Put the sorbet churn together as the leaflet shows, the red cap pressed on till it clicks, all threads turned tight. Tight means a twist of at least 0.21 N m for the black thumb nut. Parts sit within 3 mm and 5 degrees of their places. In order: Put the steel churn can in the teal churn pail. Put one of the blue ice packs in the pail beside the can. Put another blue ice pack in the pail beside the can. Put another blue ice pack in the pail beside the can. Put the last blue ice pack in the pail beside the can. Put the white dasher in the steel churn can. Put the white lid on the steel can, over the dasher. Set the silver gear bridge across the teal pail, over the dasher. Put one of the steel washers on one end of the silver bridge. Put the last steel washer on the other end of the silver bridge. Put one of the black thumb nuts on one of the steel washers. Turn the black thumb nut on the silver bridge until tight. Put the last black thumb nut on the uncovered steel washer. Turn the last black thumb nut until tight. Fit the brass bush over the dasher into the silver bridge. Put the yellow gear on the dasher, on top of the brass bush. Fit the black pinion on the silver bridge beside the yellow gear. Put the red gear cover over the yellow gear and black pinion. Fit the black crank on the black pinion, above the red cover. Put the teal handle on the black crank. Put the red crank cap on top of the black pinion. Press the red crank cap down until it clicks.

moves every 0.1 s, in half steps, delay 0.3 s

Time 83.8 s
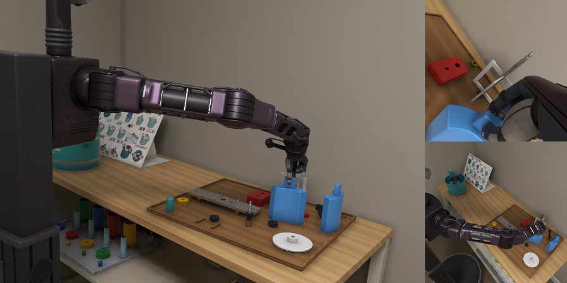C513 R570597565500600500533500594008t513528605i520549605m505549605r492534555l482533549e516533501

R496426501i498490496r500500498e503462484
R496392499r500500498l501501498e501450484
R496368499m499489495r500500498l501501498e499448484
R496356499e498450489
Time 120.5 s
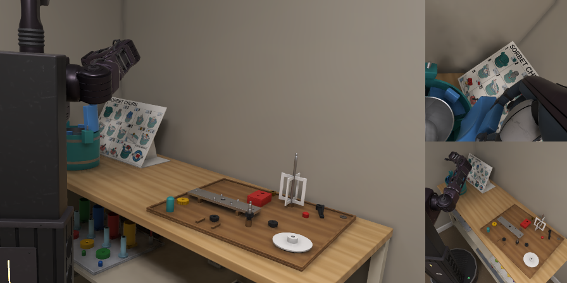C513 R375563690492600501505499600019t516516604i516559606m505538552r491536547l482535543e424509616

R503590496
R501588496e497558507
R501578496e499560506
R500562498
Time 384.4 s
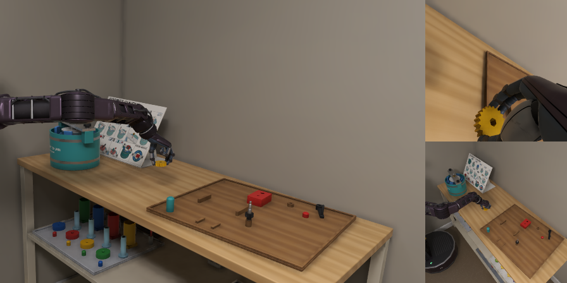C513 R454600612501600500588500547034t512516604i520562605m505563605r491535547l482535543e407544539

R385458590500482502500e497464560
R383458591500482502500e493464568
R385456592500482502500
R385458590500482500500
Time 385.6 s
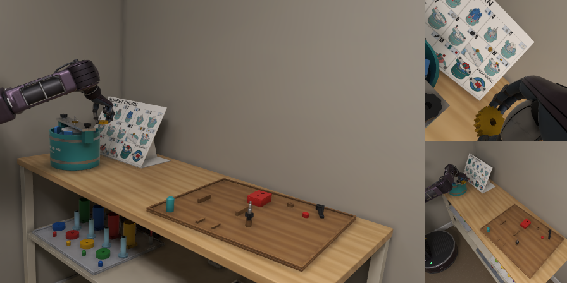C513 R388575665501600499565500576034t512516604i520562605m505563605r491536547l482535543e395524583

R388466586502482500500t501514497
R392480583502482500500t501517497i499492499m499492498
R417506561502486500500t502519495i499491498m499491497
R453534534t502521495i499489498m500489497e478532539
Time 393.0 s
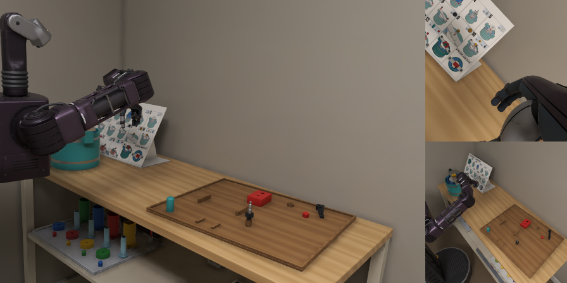C513 R429575634500600501551499586050t513508604i520571605m506571605r492534556l482533550e450530552

hold
hold
hold
hold
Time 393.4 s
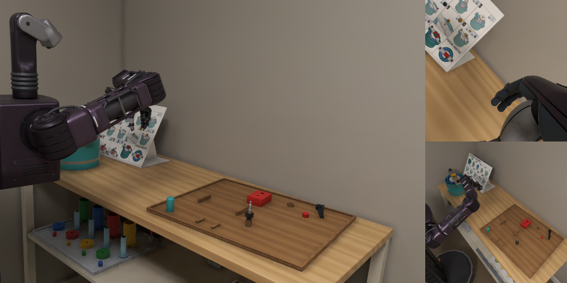C513 R436575629500600501552499586050t513508604i520571605m506571605r492534556l482533550e455530548

hold
hold
hold
R520506481500498500500t500506500i500496500m500495500e520494479
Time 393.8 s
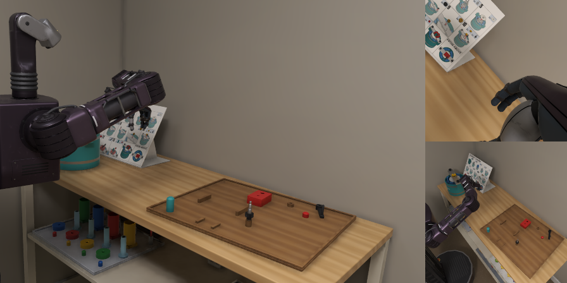C513 R435575630500600501552499586050t513508604i520571605m506571605r492534556l482533550e455530548

R548514460500496500500t500513500i500488500m500488500e545496456
R582522434500492500500m500488500e571502428
R601528418500490500500t500501500i500498500m500498500
R611530409500488500500t500506499i500498499m500497499r500500499l500500499
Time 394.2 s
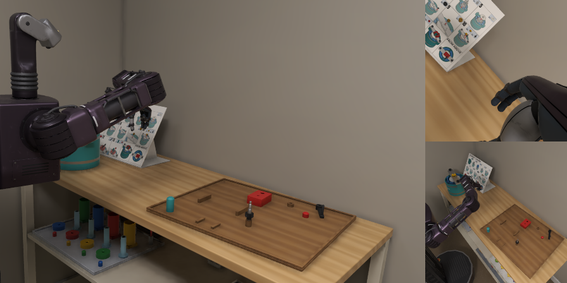C513 R438576628500600501551499586046t513510604i520569605m506569605r492534556l482533550e459529544

R616534406498488500500t500502500i500496500m500497500r500499500
R618534407498488500500t500503500i500495500r500499500e565532382
R616534406498488500500i500499500m499500500r500500501e551528384
R616532406500488500500t501510498i500496499m500496499r500501499
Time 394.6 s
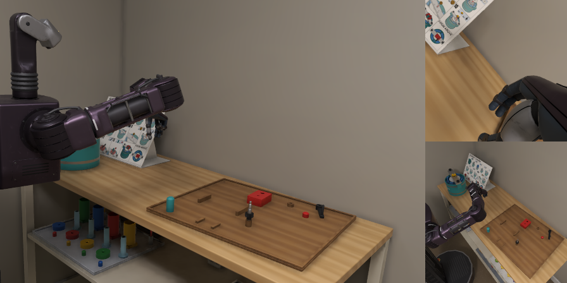C513 R458581612500600501545499589029t513519604i520562605m506561605r492534555l482533550e475534525

R616534406498488500500t500499500i500499500m499500500r500501500
R618534407498488500500t500506498i500495499m500496499r500500499
R618534407498488500500t499496501i500501501m500501501r500500501l500500501e512536407
R618534407500490500500e506534418
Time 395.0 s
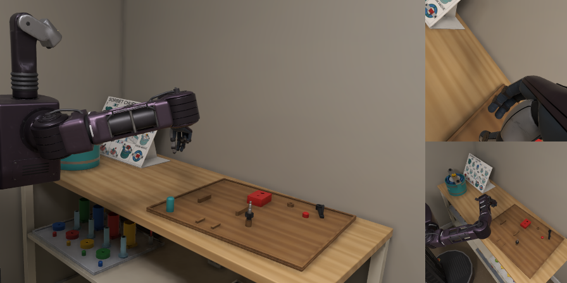C513 R481588594500600501537499593020t513524604i520557605m505557605r492534555l482533550e484540502

R615532408500490498500e501534431
R618532407498488498500i500501500e498534445
R615532408498488498500r500500499
R613532410498488500500
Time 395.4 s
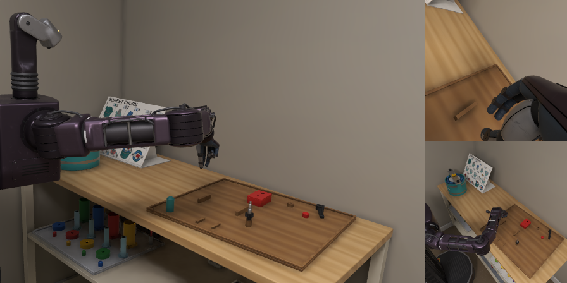C513 R504595575499600501530500595021t512523604i520557606m505557605r492534556l482533550e485548486

R604532416500488498500
R580534436500490498500
R553532457
R524522480
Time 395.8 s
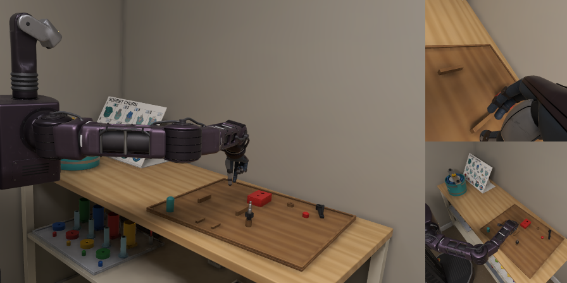C513 R527601557499600500523500597023t512522604i520557606m505557605r492534555l482533550e485555481

R507508493
R498500500
hold
hold
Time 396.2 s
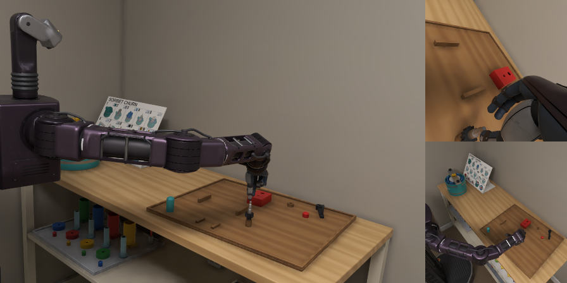C513 R537607550500600500519500598023t512522604i520557606m505557605r492534555l482533550e485558483

hold
hold
R498496502
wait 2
R496498501
hold
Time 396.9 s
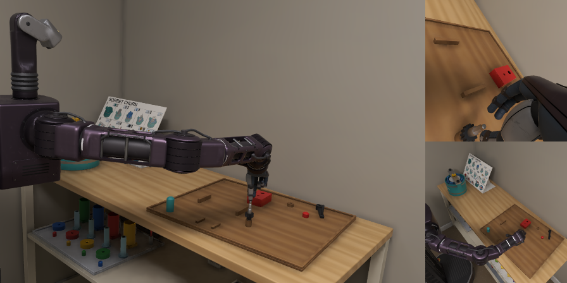C513 R537607550500600500520500598023t512522604i520557606m505557605r492534555l482533550e485558483

hold
R496522499500498500500
R496544499
R496558499
R498552500e499518506
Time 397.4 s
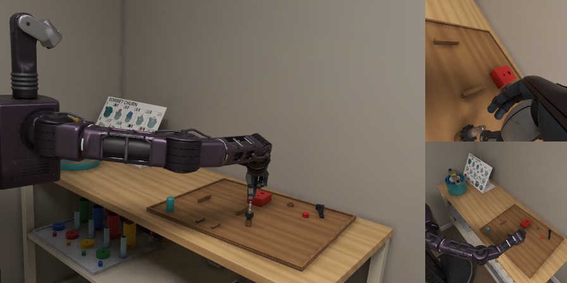C513 R537607550500600500519500598023t512522604i520557606m505557605r492534555l482533550e485559483

R496532499
hold
R496500499
hold
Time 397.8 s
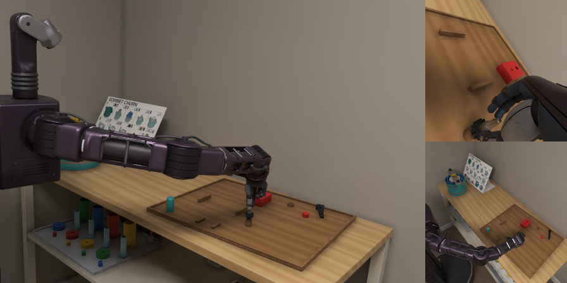C513 R537617550500600500519500598023t512522604i520557606m505557605r492534555l482533550e485563484

hold
Rt500505500i500494500m500495500
hold
Ri500494500m500495500
Rt500504500i500494500m500494500
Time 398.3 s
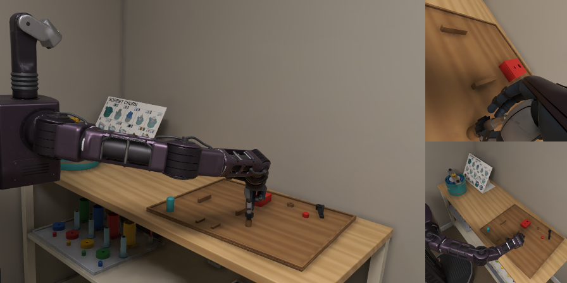C513 R537618550500600500519500598023t512522604i520557606m505557605r492534555l482533550e485563484

Rt500504500i500494500m500495500
Rt500504500i500494500m500494500
Rt500499500i500493499m500499499
Rt500504499i500498499m500497499
